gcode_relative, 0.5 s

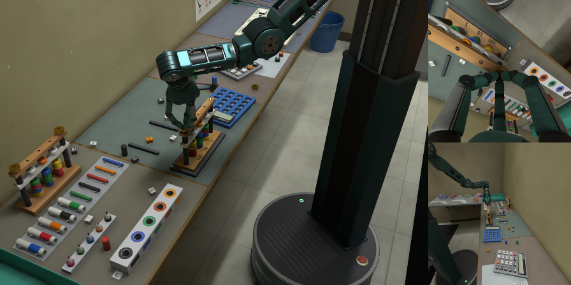R 519 -154 189, 1 1 -100, 78 62 1, 8, tips 0 -12 152, 11 6 152, -11 6 152. Base. Camera 998 833 1008, -39 -67 -63, -86 51 0

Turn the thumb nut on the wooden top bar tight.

G91 G1 X-0.2 Y0.3 Z3.0 A-0.3 B0.1 C19.9 S39.7
M100 (thumb) 0.0 -19.0 -0.6
M100 (index) 10.9 7.5 -0.2
M100 (middle) -12.0 7.0 -0.5
